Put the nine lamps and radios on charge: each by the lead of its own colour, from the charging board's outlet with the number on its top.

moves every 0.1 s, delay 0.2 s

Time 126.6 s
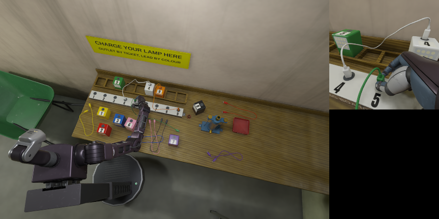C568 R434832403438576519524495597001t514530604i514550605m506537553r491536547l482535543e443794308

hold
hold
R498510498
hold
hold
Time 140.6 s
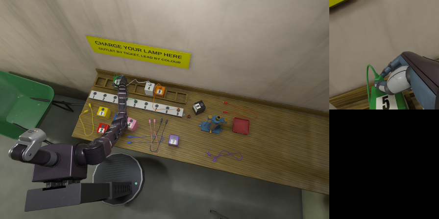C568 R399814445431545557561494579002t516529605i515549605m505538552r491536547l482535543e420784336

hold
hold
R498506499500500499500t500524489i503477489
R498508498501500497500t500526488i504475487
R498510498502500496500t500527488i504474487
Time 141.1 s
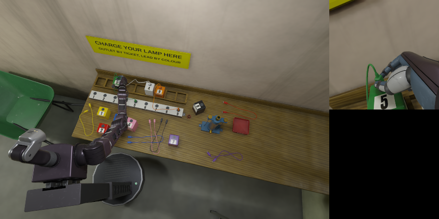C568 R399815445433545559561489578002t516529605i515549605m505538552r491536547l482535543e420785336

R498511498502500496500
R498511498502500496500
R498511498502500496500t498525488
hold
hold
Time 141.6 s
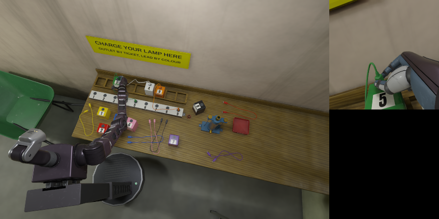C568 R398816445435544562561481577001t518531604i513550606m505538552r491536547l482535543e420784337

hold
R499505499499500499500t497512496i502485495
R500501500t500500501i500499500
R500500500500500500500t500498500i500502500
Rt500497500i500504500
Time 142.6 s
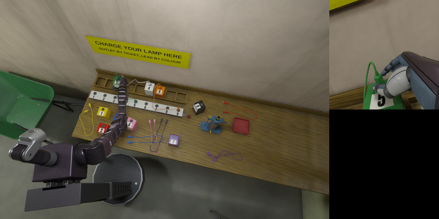C568 R399817445436544563561479577016t515519604i513560605m505536556r491535550l481534545e420785336

R498499498i500499500m500501504r500499504
Rm500500502r500500502
R498499499m500500502r500500502l501500501
Rm500500501r500500501
hold
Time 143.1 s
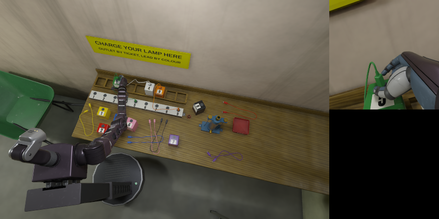C568 R398817445436544563561479577017t513519604i513560605m505536562r491534555l481534549e420785336

Rl500499501
R501495495
R506487489499499499500
R509478484497498495500
R508471483494497489500
R503470485492497485500
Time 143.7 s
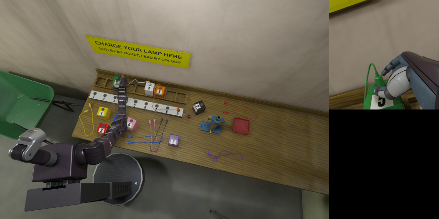C568 R400814443436545562560479577017t513519604i513560605m505536562r491534556l482533550e421789331

R498472488492497483500
R495477489492497483500
R493481489493497483500
R491485486493497482500
R488491483493497482500
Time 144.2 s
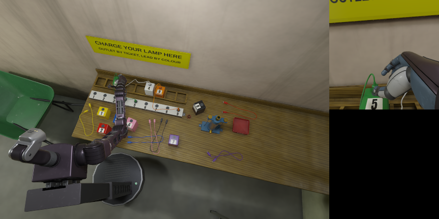C568 R401802436448568552550475583017t513519604i513560605m505536562r491534556l482533550e420791328

R487495480494497482500
R486498479494497482500
R487500479495498482500
R488502480495498482500e500503497
R488507482496498482500e500503496
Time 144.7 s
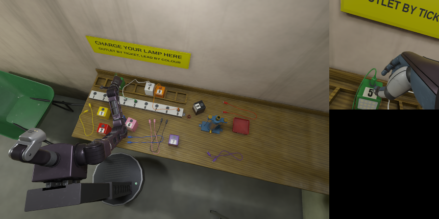C568 R397799427470586542537470588017t513519604i513560605m505536562r491534556l482533550e419793327

R489512485496498481500
R491515488497499483500
R492515490498499485500
R494511493499499490500
R497505496499499495500
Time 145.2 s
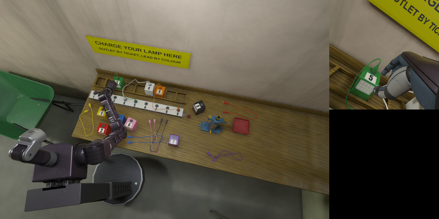C568 R393805419498593537524465590017t513519604i513560605m505536562r491534556l482533550e418794325

R499501498
hold
hold
hold
hold
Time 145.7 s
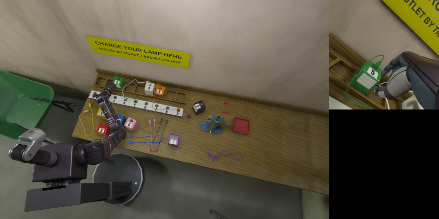C568 R392806418502593536522464591017t513519604i513560605m505536562r491534556l482533550e417795324

B499503504
B496512516
B491525533
B486538550
B482547561
B479552568
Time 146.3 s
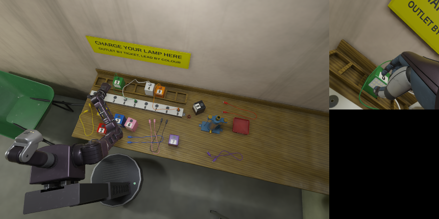C568 R371807415499593536514465592017t513519604i513560605m505536562r491534556l482533550e403795323

B479552568
B481549564
B485541554
B489530540
B494516523
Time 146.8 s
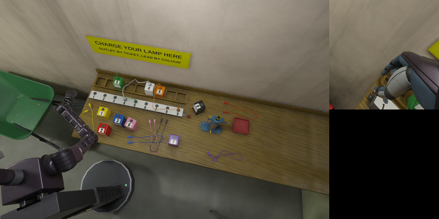C568 R312806395491593535492464593017t513519604i513560605m505536562r491534556l482533550e365795314

hold
hold
hold
hold
hold
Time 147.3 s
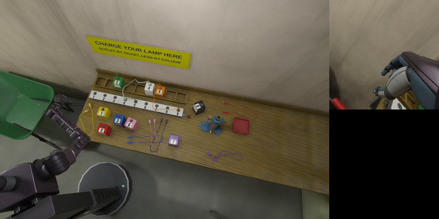C568 R304806392489593534489465593017t513519604i513560605m505536562r491534556l482533550e360794312

R501502496499500496500
R507507497498500492500
R512512496497499487500
R513515494497498483500
R513516493497498481500
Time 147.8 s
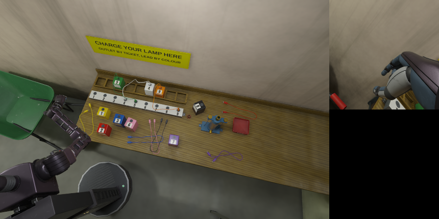C568 R307810391501595532484469594017t513519604i513560605m505536562r491534556l482533550e360794312

R513517493497498481500
R513517493498497481500e501501498
R514517493498497482500e498504493
R513517492498497482500e495506490
R513516492499496481500e496506489
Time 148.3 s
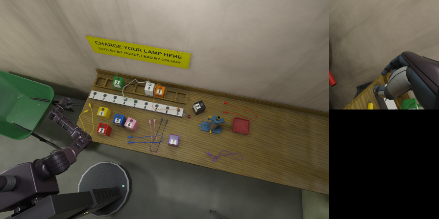C568 R314817388527592530472478593017t513519604i513560605m505536562r491534556l482533550e361795312

R513517492500495481500e500505492
R513517493500495481500e504504494
R514517494501495482500e503504493
R514517493501495482500e501505490
R513517492502495482500e503505490
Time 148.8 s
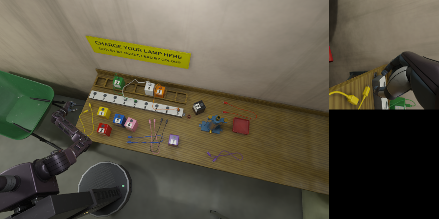C568 R322826385552579533460489591017t513519604i513560605m505536562r491534556l482533550e361797308

R512518492502495482500
R512517493502495484500
R510516495502495487500e504503493
R507515496502496491500
R504514496501498494500
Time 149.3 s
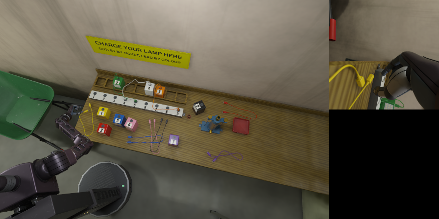C568 R329834382569559542449499586017t513519604i513560605m505536562r491534556l482533550e364799304

R501508498501499497500
hold
hold
R500499499
hold
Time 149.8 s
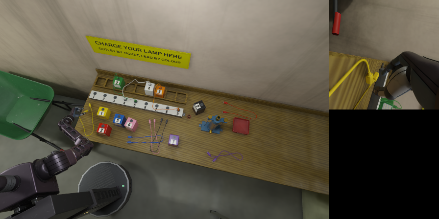C568 R330837382571556543448500585017t513519604i513560605m505536562r491534556l482533550e363800303

R500502500500501500500
R500507501500502500500
R501511502500503500500
R501514502500503500500
R501513501
R500510500
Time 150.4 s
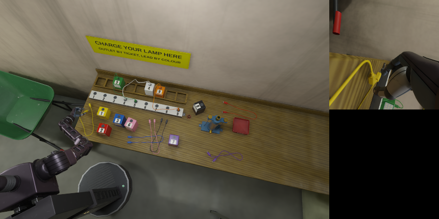C568 R331840383572556541451500587017t513519604i513560605m505536562r491534556l482533550e361799303

R499505499
hold
hold
Rt500504500i500496500
hold
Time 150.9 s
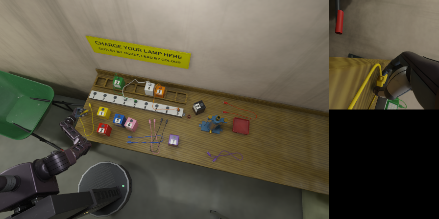C568 R331844383572556540451500587016t513519604i513560605m505536562r491534556l482533550e360799303

Rt500504500i500496500
Rt500504500i500496500
Rt500504500i500496500
Ri500496500
Rt500504500i500496500
Rt499504500i500496500
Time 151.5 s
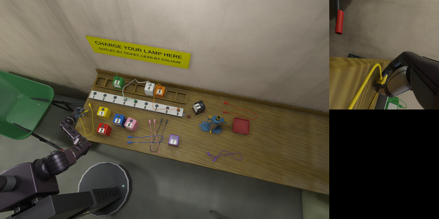C568 R331844383572556540451500587006t513526604i513552605m505536562r491534556l482533550e360799303

Ri500495500
Rt500504499i500495499
Rt502511496i502488495m500500498r500500498l501500498
Rt503519492i504481491m500500497
Rt503520492r500500497
Rt502521492i502481492m500500497l501500498
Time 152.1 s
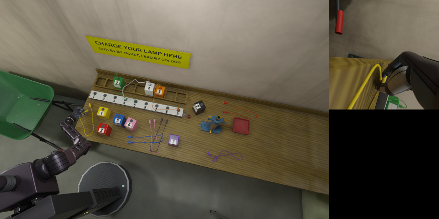C568 R331844383572556540451500587003t513528604i513550605m505537562r491534555l482533549e360799303

Rt503519492m500500497r500500498
Rt505519493i498481491r500500498l500500498
Rt508518493m500500497r500500498l500500498
hold
Rt509519492m500500498r500500498l500501498
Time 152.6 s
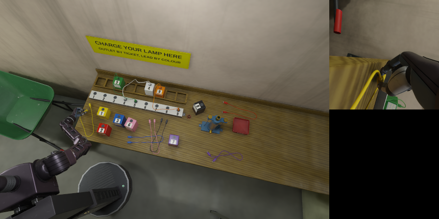C568 R331844383572556541451499587000t509530603i517549605m505537557r492533552l482533546e360799303

Ri503482492m500500498r500500498
hold
R497491498500500502500
R494480496500499504500t503520492m500501499r500501499l500501499
R488469492500498509500
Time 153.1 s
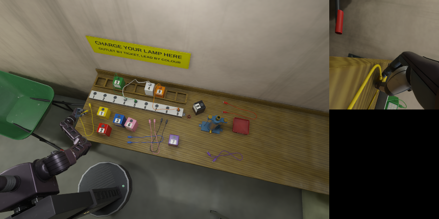C568 R331844383572556540451500587002t515528604i513549605m505537554r492533549l482534544e360799303

R481464487500496514500
R477462484500495518500t499520492r500501499
R476464483500495519500
R477467484500494519500
R476468484500493519500
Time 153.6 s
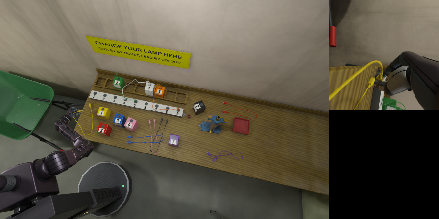C568 R323829378556570544448490585002t517529604i513549605m505538553r492535548l482535543e365801299

R477469484499493519500
R477470484499493519500e504501497
R477470485499492518500
R477472485499491517500
R477471485498491518500t499519492i504481492m500500499r500501499
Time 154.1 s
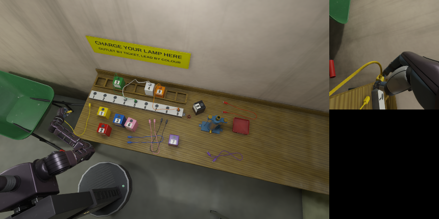C568 R311814370525585547444473579002t516529604i513549605m505538553r492535548l482535543e367802296

R478472485498491518500
R480473486498490517500
R483474487497490517500
R494478491495491516500
R506482495492491516500
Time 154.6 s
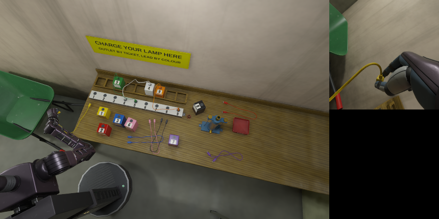C568 R299800363492589545442459571002t515529604i513550605m505538552r492536547l482535543e367802296

R524491501489493513500
R541501508486497509500
R551507513485500506500
R554511514485501504500
R554512514485501504500
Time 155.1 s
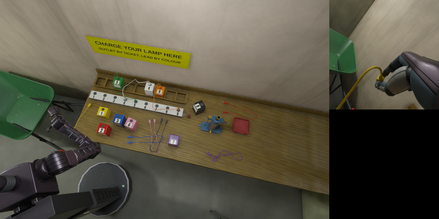C568 R309795363469591526444460572002t514529604i513550605m505538552r492536547l482535543e384799299

R554512514485502504500t500519493i504480491
R555512515485503504500
R555513515485503504500
R555514515486503505500
R554514514486504506500e522485499
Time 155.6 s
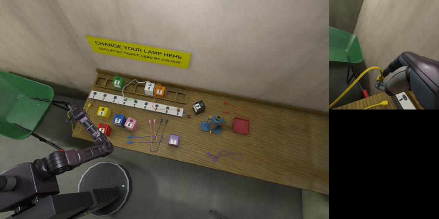C568 R336801370463593504449476582002t513529604i513550605m505538552r492536547l482535543e404790300

R554514514486504506500e517487501
R553515513486504506500e512488504
R549516512487504505500
R542516511489504504500
R530515508492504503500
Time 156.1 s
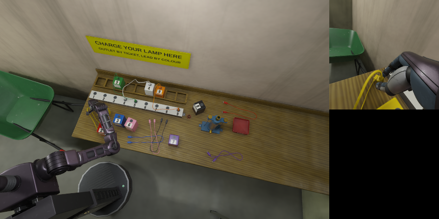C568 R363809377453587484456492589002t512529604i513549605m505538552r492536547l482535543e412783301

R518515505495502502500
R508511501498501501500
hold
R499501499
hold
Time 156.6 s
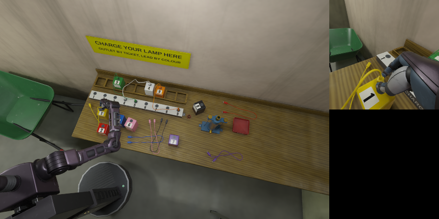C568 R374815381449583477459500591002t512529604i513549605m505538552r492536547l482535543e412782303

Rt503520492
hold
hold
R499499500
R499500501
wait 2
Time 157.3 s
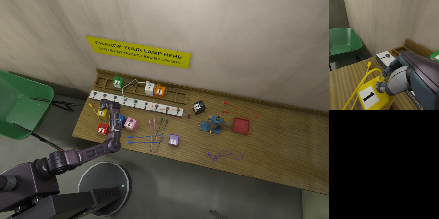C568 R374815381449583478460500591002t512529604i513549605m505538552r492536547l482535543e412782304

R499499499
hold
R498499499
R492499500
R484500500t504520492
R476500500
R472499500
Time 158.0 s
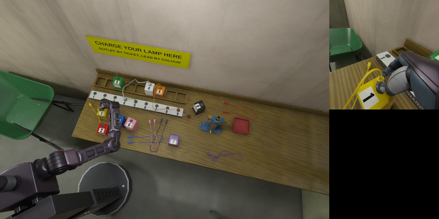C568 R372815381449583478459500591002t512529604i513549605m505538552r492536547l482535543e411782304

R473499500
R477499501
R483500500
R488499500
hold
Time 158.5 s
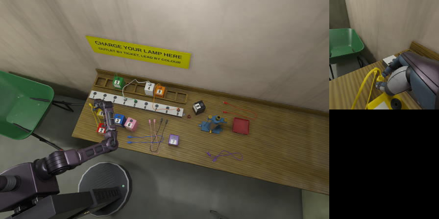C568 R361816381449583478460500591002t513529604i513549605m505538552r492536547l482535543e407785305

hold
R499500499
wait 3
R495500503
R491500508
R485499514
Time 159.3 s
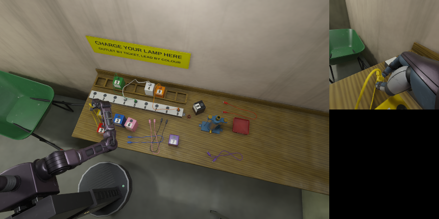C568 R358815381449583478460500591002t513529604i513549605m505538552r492536547l482535543e406785306

R482499517
R480499519
R480500518
R482499516
R484499514t504520492i504481492
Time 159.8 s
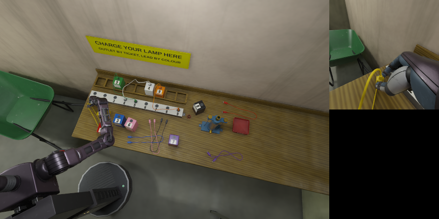C568 R351816389449583477459500591002t513529604i513549605m505538552r492536547l482535543e398784314

R489499511
R492499507
R495499503
hold
hold
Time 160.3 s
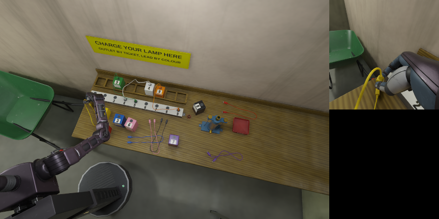C568 R345816395449583477459500591002t514529604i513549605m505538552r492536547l482535543e393783319

hold
hold
hold
R500499499
hold
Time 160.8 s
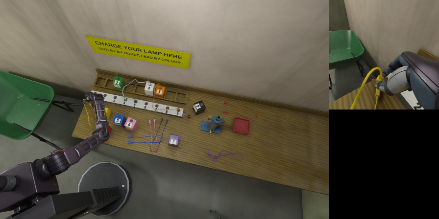C568 R344816395449583478459500591002t514529604i513549605m505538552r492536547l482535543e393783319

hold
R500500499t501520492
hold
hold
hold
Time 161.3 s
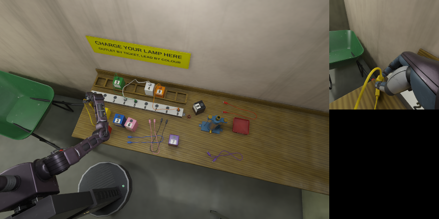C568 R345816395449583478460500591002t514529604i513550605m505538552r492536547l482535543e393783319

hold
R498501499504500500500
R498502499507500500500
R498504499
R499504499
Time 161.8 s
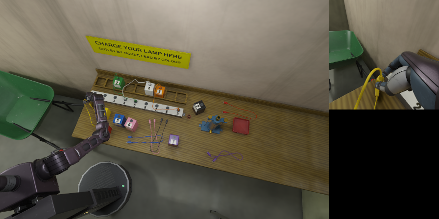C568 R344816395449584481459496591002t513529604i513550605m505538552r492536547l482535543e393784318

R499505499501500500500
R499505499502500500500
R500506498
R500506498502500500500
hold
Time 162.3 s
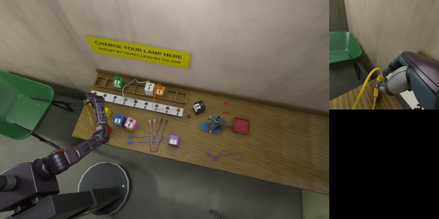C568 R344819395449584484460492591002t513529604i513550605m505538552r492536547l482535543e393785316

hold
hold
R500502498t502523490i504478490
R500504498501500501500t503524489i505476488
R499505498t503525489
R499504499501500501500
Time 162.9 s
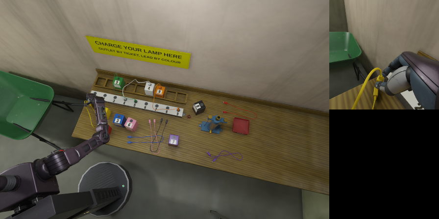C568 R345821395448584485460491591002t513529604i513550605m505538552r492536547l482535543e392786315

R499504499501500500500
R500504499502500500500
hold
R499501499
hold
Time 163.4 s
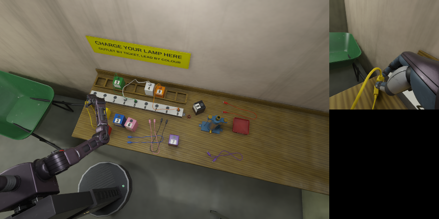C568 R345823395447584487460489591002t513529604i513549605m505538552r492536547l482535543e392787315

hold
hold
R500501499
R500504499
R499505499501500501500
R499505499
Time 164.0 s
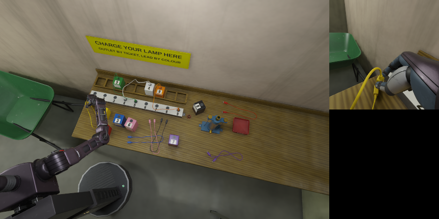C568 R345824395447584487460488591002t513529604i513549605m505538552r492536547l482535543e392787315

R500505499
R500506499
R499506499501500500500
R499505499
hold
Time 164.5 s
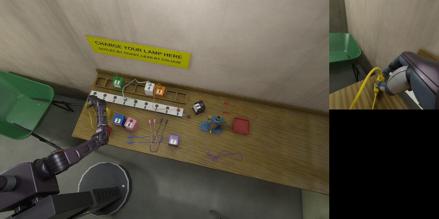C568 R345827394447584488460487591002t513529604i513549605m505538552r492536547l482535543e390788314

hold
hold
R499496499t503523489i505477489
R499492499499500500500t502522490i504478490
R499489499498500499500t502521491i504479490
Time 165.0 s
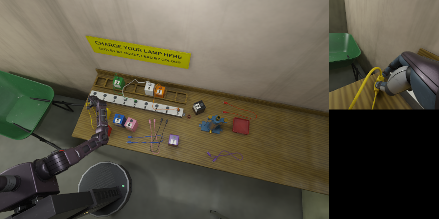C568 R344828395446584489460487591002t513529604i513550605m505538552r492536547l482535543e390788314

R499488500i504479491
R499488500499500499500t502520492
R499488500498500499500i503480491
R499489500
R499489500498500500500
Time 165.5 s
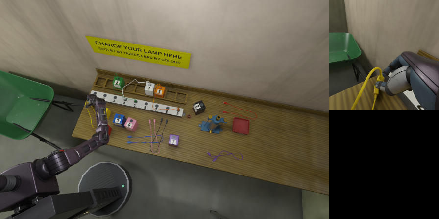C568 R344822395448584486460490591002t513529604i514550605m505538552r492536547l482535543e392787315

R499489499
R500488499498500499500t504519493
R500489499t506519493
R499490500498500499500
R499493500
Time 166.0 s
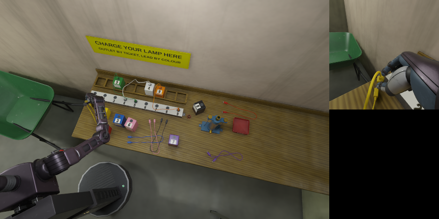C568 R344817395449584484460493591002t511530604i516550605m505538552r492536547l482535543e393785317

hold
hold
Rt507519492
hold
hold
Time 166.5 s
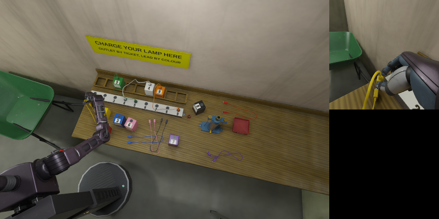C568 R344816395449584483460494591002t512529604i516550605m505538552r492536547l482535543e394784317

hold
hold
hold
hold
R498502499495500497500
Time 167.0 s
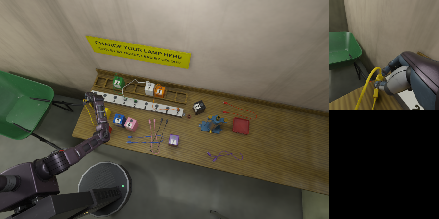C568 R344816395449584483460494591002t516529604i516550605m505538552r492536547l482535543e394784317

R498504500491500494500
R499505500492500495500
R500504500
R500504499500500499500
R499504498502500500500
